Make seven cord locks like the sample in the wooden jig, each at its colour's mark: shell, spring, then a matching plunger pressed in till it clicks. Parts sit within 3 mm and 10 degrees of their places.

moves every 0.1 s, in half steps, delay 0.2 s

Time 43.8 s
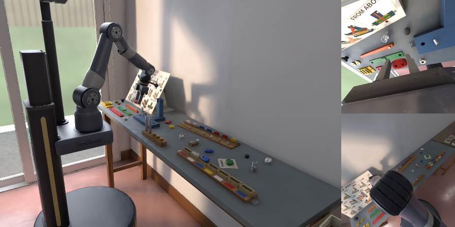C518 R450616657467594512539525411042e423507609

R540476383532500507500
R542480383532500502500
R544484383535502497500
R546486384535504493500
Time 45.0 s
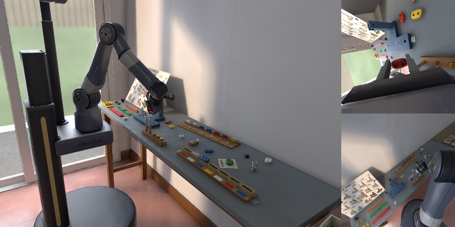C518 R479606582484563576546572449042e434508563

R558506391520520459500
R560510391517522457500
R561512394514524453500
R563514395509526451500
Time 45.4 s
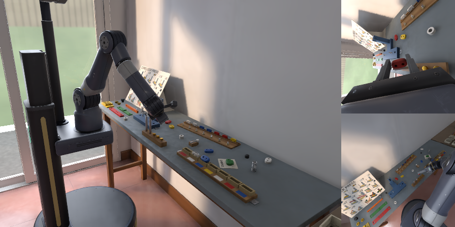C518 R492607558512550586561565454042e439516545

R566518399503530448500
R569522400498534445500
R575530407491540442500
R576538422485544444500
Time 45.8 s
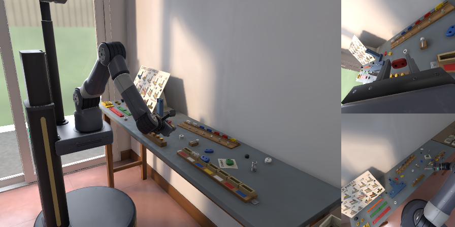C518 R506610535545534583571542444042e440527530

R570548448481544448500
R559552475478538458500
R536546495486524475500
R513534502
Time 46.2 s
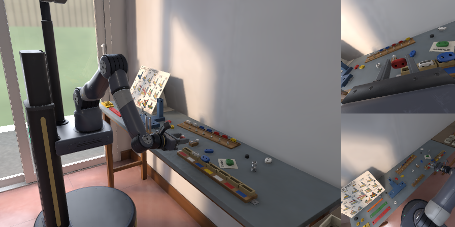C518 R521618520578516561561507421042e443538520

R501518503
R500506504
hold
hold
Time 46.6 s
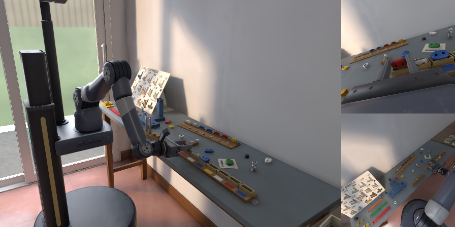C518 R524624519583513554555499417042e447545519

hold
hold
R498500504
hold
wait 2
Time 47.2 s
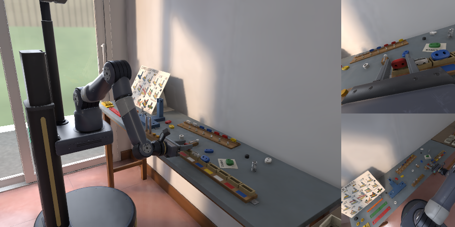C518 R524625520583513555555499417042e447544519

R498498504
hold
hold
R500500500
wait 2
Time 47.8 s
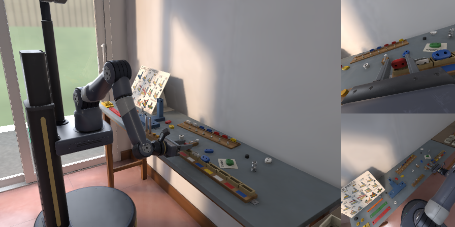C518 R524625520583513555555499417042e447544519

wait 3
R499508502
R499516502
R499518502500502500500
R499518502
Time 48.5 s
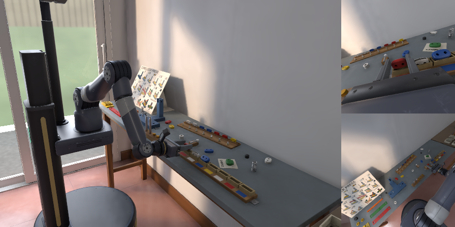C518 R524625520583513555555499417042e448545519

R497516501
R497510501499500502510
R498504499499500502505
R498502499
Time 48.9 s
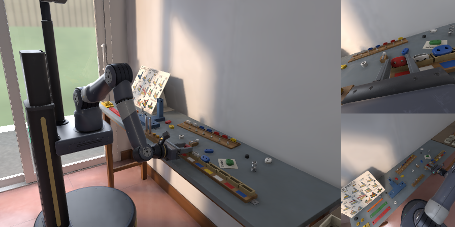C518 R524628520583512554555499416043e449547518

hold
hold
hold
R499482502
R499466502501500503500
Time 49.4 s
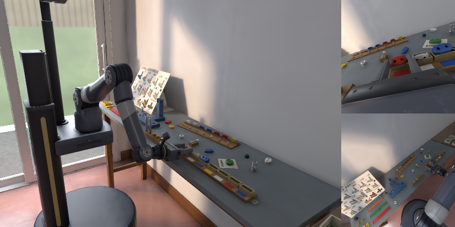C518 R524629520583513554555499416048e449548518

R499462502515496519500
R499468502531494537500
R500476500540494551500
R501482503541496556500
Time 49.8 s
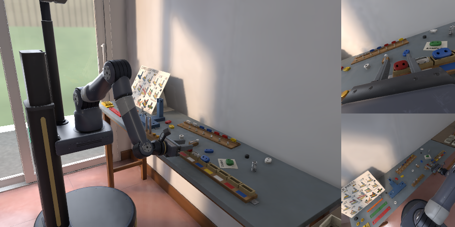C518 R524624520582516556555507417048e447543520

R501488503541500562500
R499488502539502566500
R499490502534506566500
R501492503532512567500
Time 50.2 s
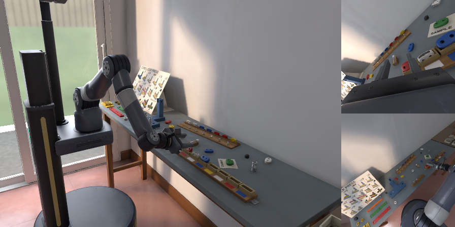C518 R524620520570529565545552427048e446539522

R501494503529516568500
R501494503525520568500
R501494503520524568500
R501496503517528569500
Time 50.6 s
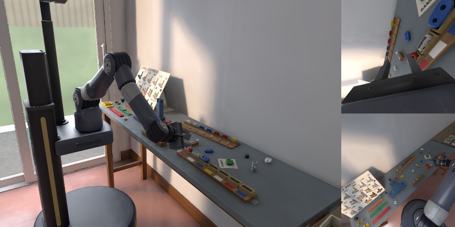C518 R525618520557545569505582443048e447537525

R501496503514534567500
R501496503512538566500
R501498503508542564500
R501500503504546560500
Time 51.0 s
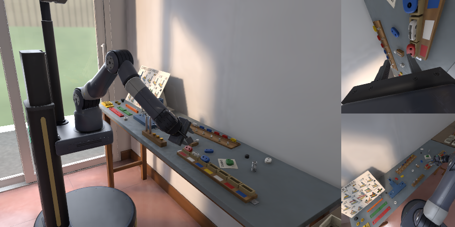C518 R525618521543562566452577459048e448534529

R500500504501550556500
R499500502499554553500
R501500503496556549500
R501500503495560547500
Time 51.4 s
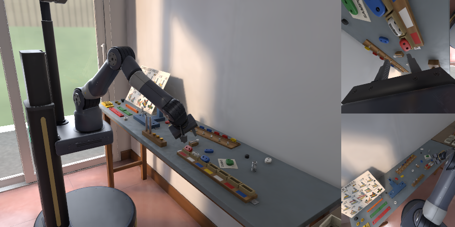C518 R525618521532577556413547486048e449531534

R501504503492564543500
R499504502490566538500
R499506502489568530500
R499506502489570526500
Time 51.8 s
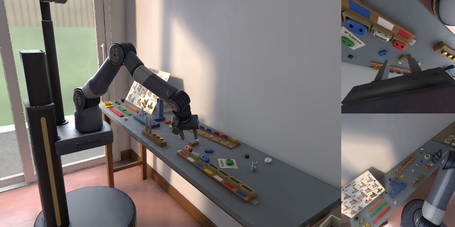C518 R526618521524588540405514527048e450528540

R499508502489568522500
R501510503488562514500
R499514502492542507500
R497518501496522504500
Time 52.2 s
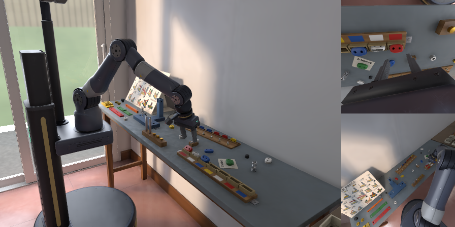C518 R526620522521595521429500571048e450524546

R498512499
hold
hold
hold
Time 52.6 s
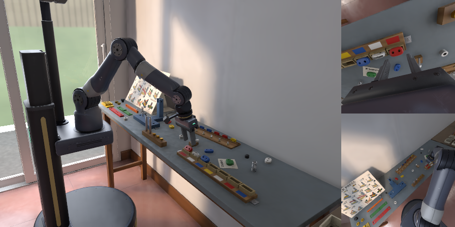C518 R526623522520597513446500584048e450523548

hold
hold
hold
hold
hold
hold
R498500499
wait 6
R498518499
R496536498502502501500
R496534500
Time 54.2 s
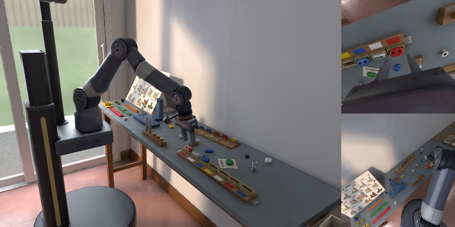C518 R526624521520597513445500584048e450524548

R498520499
R498512499
R498506499
hold
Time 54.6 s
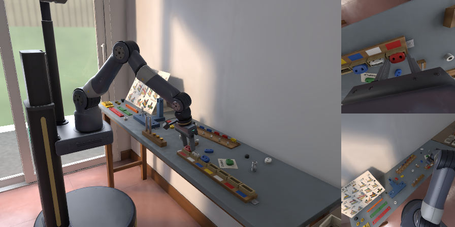C518 R525630521520597514446499584048e453526546

hold
R497498501500500500491
hold
hold
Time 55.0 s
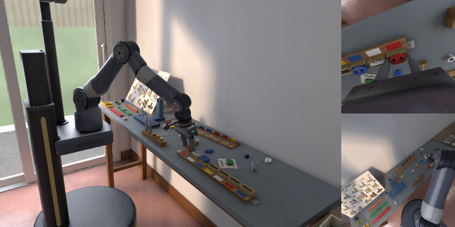C518 R525631521520597514446499584048e453527546

hold
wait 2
R500484500
R497470505499496502500
R489474528491480513500
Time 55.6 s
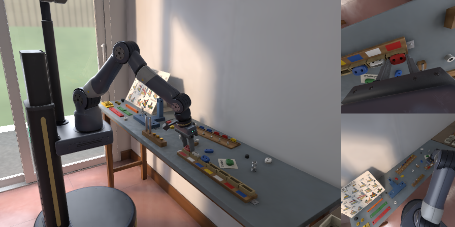C518 R525631521520597514446499584042e453527546

R480488555480462523500
R469498581473450527500
R461504597469444527500
R459508602463444524500
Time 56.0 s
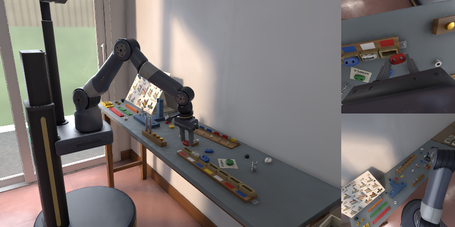C518 R522627529506600506431500572042e453524551

R459512602461446521500
R464518587463448517500
R473524565468454511500
R485528535481472506500
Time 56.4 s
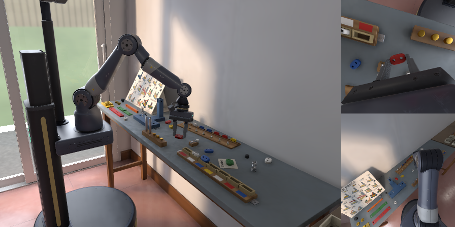C518 R514629551492597478407501537042e453520569

R495526511
R498516499500500500500
hold
hold
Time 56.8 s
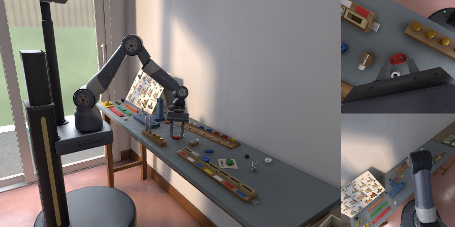C518 R511635557493593465402500521042e455521578

R500498500
hold
R498504499
R498510499
R501512498
R500510500
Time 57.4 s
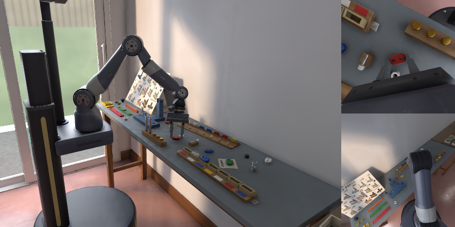C518 R511635558493593465402500521042e456522578

R500506500
R498502499500500500518
R498500499
hold
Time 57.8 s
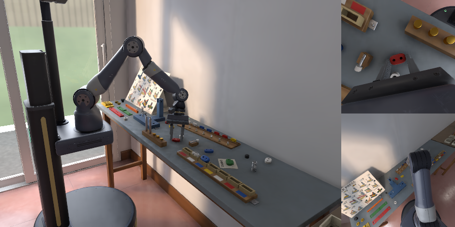C518 R511638557493593465402500521042e457523578

hold
hold
hold
R500484500503494504500
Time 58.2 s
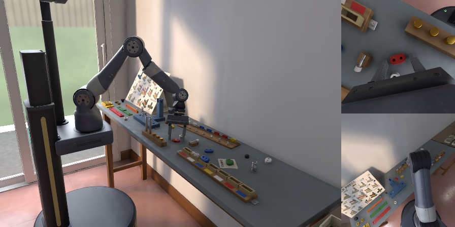C518 R511638557493593465402500521060e457523578

R500470500505484507500
R498468499514464516500
R498476499523444525500
R499480497527434527500
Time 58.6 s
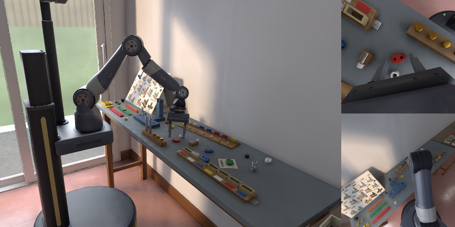C518 R511634557492594467401496512060e456521578

R499484497529430523500
R499486497531430519500
R499488497531430515500
R497490496530428511500
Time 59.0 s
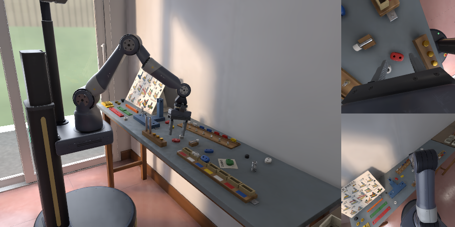C518 R511630557487597482410480461060e454520574

R497492496532426507500
R499492497532428502500
R499494497531428500500
R497494496531428495500
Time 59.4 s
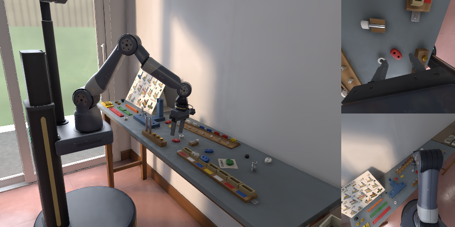C518 R511628556486599497446490417060e453520569

R498494499529428490500
R499494497530428484500
R497496496529428481500
R497496496527428477500
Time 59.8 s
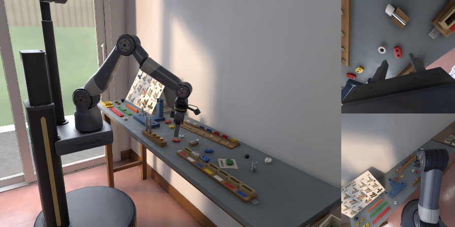C518 R511627556488598513497512401060e452520565

R498496499524430474500
R498496499524430469500
R499496497521432466500
R497496496519432462500
